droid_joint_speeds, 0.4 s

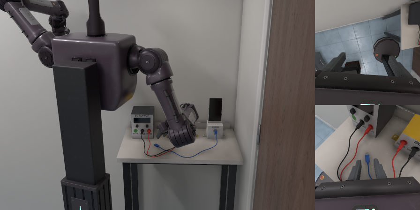R joints -10 25 -7 102 -57 -30 17, 425 -123 79, 34 55 -77, 85 -53 0, 31. L joints 4 138 -4 116 -66 43 122, 374 414 452, 0 0 -100, 0 -100 0, 110. Torso joints 866. Base. Camera -1119 -699 874, 87 34 -35, 35 -94 -1

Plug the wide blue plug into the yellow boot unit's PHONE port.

[0.04, -0.06, -0.09, -0.07, 0.09, -0.04, -0.06, 0.72, 0.00, 0.00, 0.00, 0.00, 0.00, 0.00, 0.00, 0.00, 0.000, 0.000, 0.000, 0.000]
